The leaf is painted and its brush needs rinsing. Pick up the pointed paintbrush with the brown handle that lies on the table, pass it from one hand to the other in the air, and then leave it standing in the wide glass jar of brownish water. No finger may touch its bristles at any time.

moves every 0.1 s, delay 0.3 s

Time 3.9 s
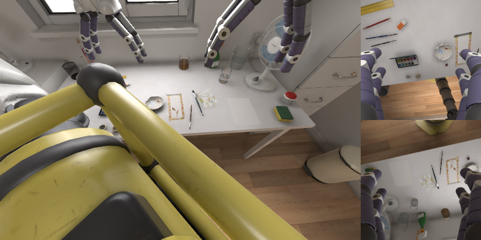C555 R550551343500600500401500512202t529383735i529616735m471616735r471384735e612486245 L424573396500600500599500488202t529617735i529383734m471383734r471617734e321515343

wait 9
Rt500501500i500499500m500499500r500501500 Lt500499500i500501500m500501500r500499500
R498501500t500512500i500488500m500488500r500512500 Lt500488500i500512500m500512500r500488500
R494501501 Li500512500m500512500r500488500
R489502501t500510499i500490499m500490499r500511499 Lt500490500i500511500m500511500r500489500
R486504502t500506499i500490499m500490499r500510499 Lt500494500i500511500m500511500r500489500
R484507502t500505500i500489500m500489500r500511500 Lt500495500i500511500m500511500r500489500
R483509502t500506500i500488500m500488500r500512500 Lt500495500i500511500m500511500r500489500
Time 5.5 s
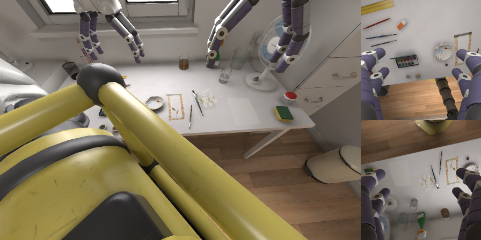C555 R548552343500600500401500513182t529396735i529604735m471604735r471397735e611486245 L424573396500600500599500488183t529604735i529396735m471396735r471604735e321515343

R482511502t500508500i500488500m500488500r500512500 Lt500493500i500511500m500511500r500489500
R482514502t500508500i500488500m500488500r500512500e492502506 Lt500492500i500511500m500511500r500489500
R483517502500499500500t500508500i500488500m500488500r500512500e493502506 Lt500492500i500511500m500511500r500489500
R483519502t500508500i500488500m500488500r500512500e494504507 Lt500491500i500511500m500511500r500489500
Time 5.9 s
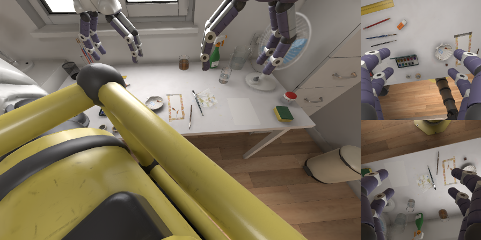C555 R541555344500600500401500513159t529405734i529589734m471589734r471411734e608487249 L424573396500600500599500488161t529596735i529410735m471410735r471590735e322515343

R483521502t500509500i500488500m500488500r500512500e496507508 Lt500491500i500511500m500511500r500489500
R483524502t500510500i500488500m500488500r500512500e496508508 Lt500491500i500512500m500512500r500488500
R483526502t500510500i500488500m500488500r500512500e497509508 Lt500491500i500512500m500512500r500488500
R483528503t500510500i500488500m500488500r500512500e497510508 Lt500490500i500512500m500512500r500488500
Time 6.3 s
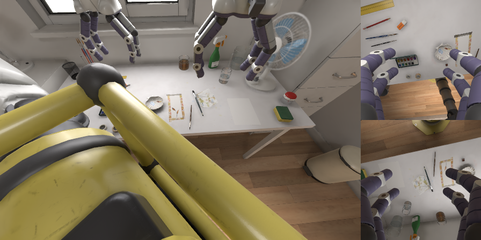C555 R534563345501600499401501512133t529416734i529574734m471574734r471427734e604489252 L424573396500600500599500488135t529585735i529424735m471424735r471576735e322515343

R483532502t500510500i500488500m500488500r500512500e497511509 Lt500490500i500512500m500512500r500488500
R482535502t500511500i500488500m500488500r500512500e496512510 Lt500490500i500512500m500512500r500488500
R483536502501499501500t500512500i500488496m500488496r500512496e497513510 Lt500489500i500512500m500512500r500488500
R483538502t500512500i500488489m500488489r500512489e496514511 Lt500489500i500512500m500512500r500488500
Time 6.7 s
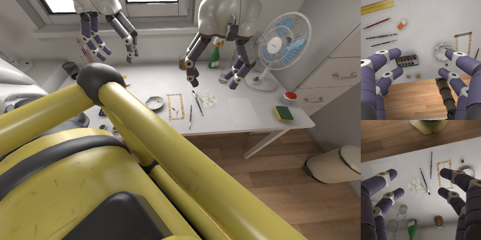C555 R527575346501600499401501512104t529429734i529559734m471559734r471441734e602493256 L424573396500600500599500488108t529572735i529439735m471439735r471561735e321515343

R483541502t500512500i500487480m500487480r500512480e496516512 Lt500488500i500512500m500512500r500488500
R483544502t500512497i500488481m500488481r500512481e495518513 Lt500488500i500513500m500513500r500487500
R485547501t500512490i500490488m500490488r500510488e500529516 Lt500488500i500513500m500513500r500487500
R487549501t500511485i500491496m500491496r500509496e508548521 Lt500487500i500513500m500513500r500487500
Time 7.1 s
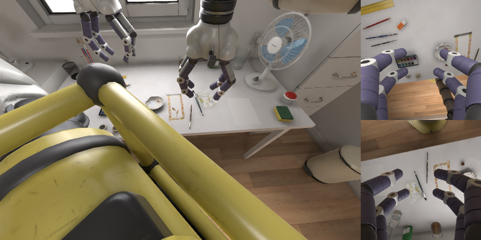C555 R519591347500600500401500511071t529445734i529541722m471541722r471459722e599499261 L424573396500600500599500488078t529558735i529454735m471454735r471546735e321515343

R491551501t500512481e512554520 Lt500487500i500511500m500511500r500489500
R495548501t500511487r500504500e508542514 Lt500487500i500506500m500506500r500494500
R496538500t500508493e507534510 Lt500487500i500504500m500504500r500496500
R498524500t500506498e507529507 Lt500497499i500505499m500505499r500495499
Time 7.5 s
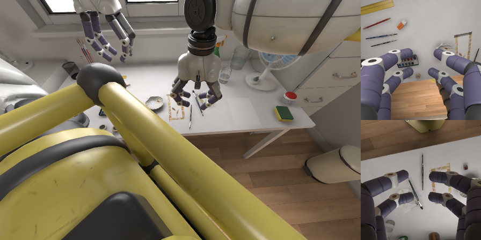C555 R514612348500600500401500511042t529461718i529529711m471529711r471471711e600515269 L424573396500600500599500488046t529541735i529470735m471470735r471530735e321515342

R500512500t500496502i500497499m500497499r500503499e506518503 Lt500493497i500513496m500513496r500487496
Rt500503500i500499500m500499500r500500499e503508501 Lt500496500i500499500m500499500r500501500
Rt500503499r500499500 Li500496501m500496501r500504501
Ri500501500m500501500 Lt500500501
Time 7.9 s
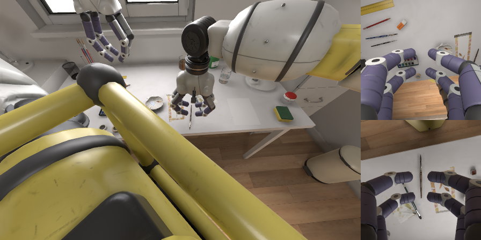C555 R513624348500600500401500511033t529469712i529528711m471528711r471473711e602528272 L424573396500600500599500488027t529530734i529477734m471477734r471523734e321515343

R500501500t500506499i500495500m500495500r500504500
R500505500r500505500
R500510501t500504500
R499519502t500500499i500498499m500498499
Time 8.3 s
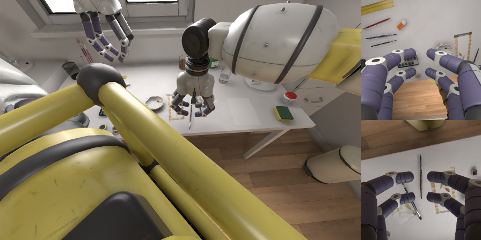C555 R513624348500600500401500511027t529473711i529526711m471526711r471473710e603528272 L424573396500600500599500488028t529527734i529474734m471474734r471526734e321515343

R499525502t500503498i500495497m500495497r500505497e500523506
R499528502t500500499i500498499m500498499r500501499e504531505
R500527502t500502500i500496499m500496499r500504499e502528505
R500524501t500500501i500501501m500501501r500500501e501518503
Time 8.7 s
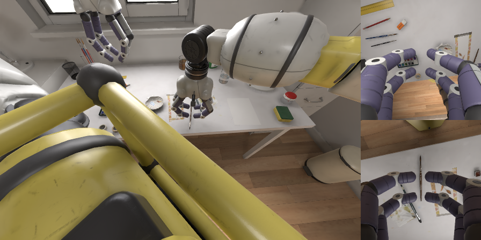C555 R513631349500600500401500511018t529477710i529521709m471521709r471478710e603534274 L424573396500600500599500488028t529527734i529474734m471474734r471526734e322515343

R500520500t500500501i500503502m500503502r500499502
R500515500
R500510500e501515502
R500507500e503518501
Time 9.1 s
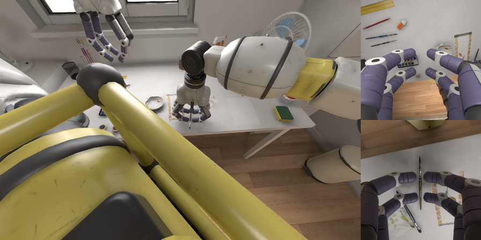C555 R512641349500600500401500511016t529478710i529520710m471520710r471480710e603543275 L424573396500600500599500488028t529527734i529474734m471474734r471526734e322515343

R500505500e502516501
Re502509500
hold
Rr500499500
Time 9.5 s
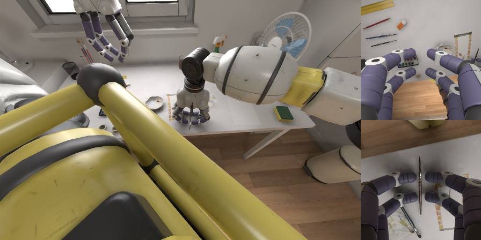C555 R512644349500600500401500511018t529478710i529522710m471522711r471479710e604548276 L424573396500600500599500488028t529527734i529474734m471474734r471526734e321515343

hold
R500501500
R500502500
R500504500
hold
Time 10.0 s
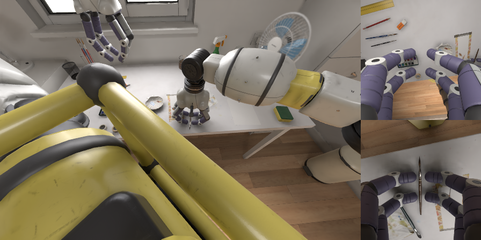C555 R512645349500600500401500511018t529478710i529522710m471522710r471478710e605550276 L424573396500600500599500488028t529527734i529474734m471474734r471526734e321515343

hold
Rt500505500i500496500m500495500r500504500
hold
Rt500504501i500496501r500504501
Rt500503501i500496501m500496501r500504501
Ri500496501m500496501r500504501
Rt500503500i500496500m500495500r500505500
Rt500503500i500495500m500495500r500505500
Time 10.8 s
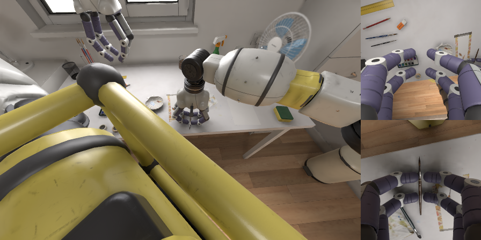C555 R512645349500600500401500511009t529483710i529517710m471517710r471482710e604550276 L424573396500600500599500488028t529527734i529474734m471474734r471526734e321515343

Rt500504500m500500501r500500501
Rt500499500i500500501
Rt500500499i500498498m500497498r500503498
Rt500501499i500497498m500495498r500505498
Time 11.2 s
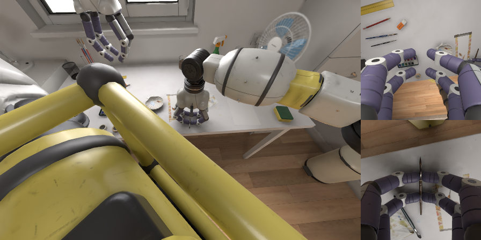C555 R512645349500600501401500511000t529487710i529512710m471513711r471486711e604550276 L424573396500600500599500488028t529527734i529474734m471474734r471526734e321515343

hold
R500502499m500496498r500504498
R500501499
R500497499
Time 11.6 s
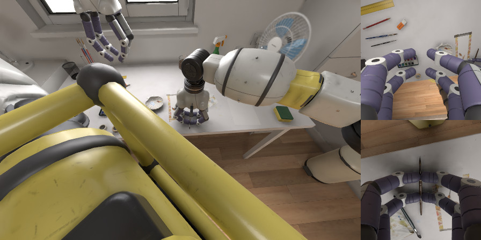C555 R512645349500600501401500511000t529487710i529512709m471512710r471486710e605550276 L424573396500600500599500488028t529527734i529474734m471474734r471526734e321515343

R500492500
R500484500
R500476501
R500473502501498501500
R498474505502494502500e503488497 L501501500500501499500
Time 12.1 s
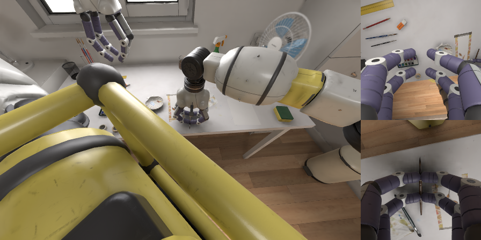C555 R512641349500600500401500511000t529487709i529511709m471512710r471487710e605548276 L424573396500600500599500488028t529527734i529474734m471474734r471526734e321515343

R496480508504489503500e504491497 L505502499501503497500
R494484512506486504500 L508503498501505494500
R493488514507484505500 L512503497501507491500
R494490515508483506500 L514504496502509489500
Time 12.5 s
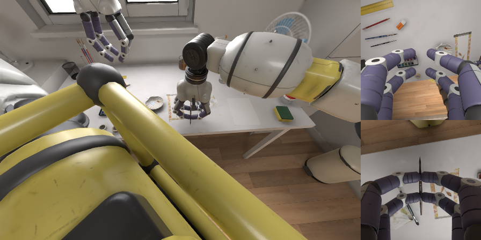C555 R511631351497600504400497502000t529487709i529511709m471512710r471487710e606543274 L425573395502600500599498486028t529527734i529474734m471474734r471526734e321516342

R494490515508483506500 L515505497502509488500
R495490514508483506500 L516505496502509488500
R494491515508483506500 L516506497502509488500
R494491516508483506500e510510496 L516506496502510488500
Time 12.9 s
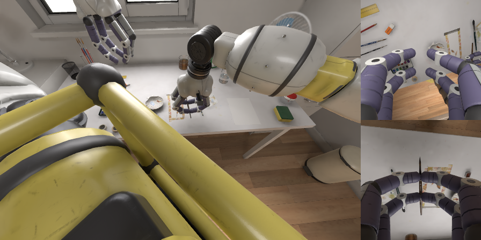C555 R508626358488598513403491477000t529487709i529511709m471512710r471487710e610546273 L431575394516599501595485474028t529527734i529474734m471474734r471526734e317523340

R494490515508484506500 L515505496502510488500
R494489515508484506500 L515505497502510487500
R494490515508483506500 L516506497502509487500
R494491516508483506500 L515506497502509488500
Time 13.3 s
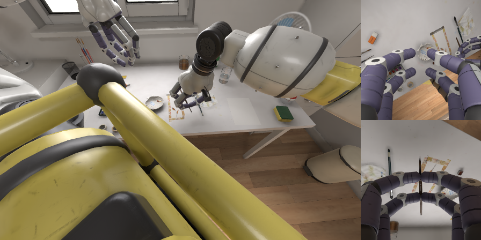C555 R505622364476595519413487452000t529487709i529511709m471512710r471487710e614550271 L438577392533595500587470460028t529527734i529474734m471474734r471526734e313529336

R494491515508484506500 L516506496502509488500
R495491516508484506500 L516506497502509488500
R494490516509483507500e501516500 L515506497502509488500
R494491516508484506500 L515507498502509488500e495513494
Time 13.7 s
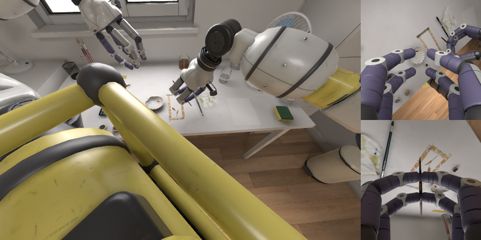C555 R502617371464591521429487431000t529487709i529511709m471512710r471487710e615557271 L446580391548588497574457448028t529527734i529474734m471474734r471526734e309535331

R494490516508484506500 L516506497502509487500
R493492516508484506500 L515507497502510488500
R493490517509484507500 L516506499502510488500
R494491515509484506500 L517507497502509488500
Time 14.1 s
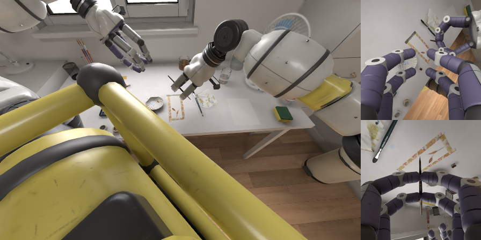C555 R499613377451585519450491414000t529487709i529511709m471512710r471487710e614564272 L453582389562578491557448437028t529527734i529474734m471474734r471526734e307541330

R495494513507487505500 L517509497502507490500
R495495510505491504500 L517512496501505492500
R497497506504495502500 L519514496500503495500
R499498503e501497500 L520517495500501498500
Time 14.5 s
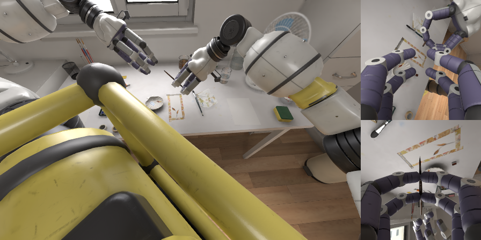C555 R496609384439578515472497404000t529487709i529511709m471512710r471487710e609570274 L461585388572567484539442429028t529527734i529474734m471474734r471526734e307546331

Re502496500 L520518495
L520517494
L517515496
L512511497
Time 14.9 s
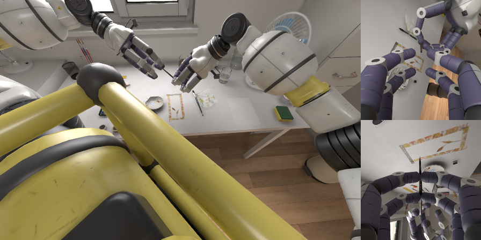C555 R495608385437577515477500403000t529487709i529511709m471512710r471487710e607570275 L470591386574564482534440428028t529527734i529474734m471474734r471526734e309547336

L506506498
L502502499
hold
hold
